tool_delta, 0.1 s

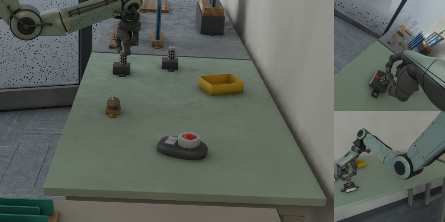R -120 597 1951, 0 100 0, -1 0 100, 2, tips 9 41 129, 35 69 130, 8 54 84, -13 51 75. Camera 1416, 2 38 92, 100 -6 0

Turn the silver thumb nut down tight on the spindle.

R500500500500500500498t507503499i496498498m500500500r500500500
